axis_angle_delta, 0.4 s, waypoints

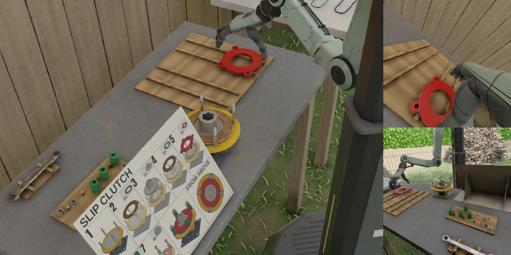R 503 273 73, 0 3 -100, 54 84 2, 115, tips 19 -29 138, 27 141 139, 5 142 140, -16 142 135. Base. Camera -979 540 1149, 72 -3 -69, -11 -99 -6

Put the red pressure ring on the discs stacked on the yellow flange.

position: 0.1 -0.1 -0.5; rotation: -0.15 -0.99 0.00 1.0; thumb: 0.0 0.0 -0.1; middle: 0.0 0.0 0.0; ring: 0.0 0.0 0.0
base: 0.0 0.0 0.0
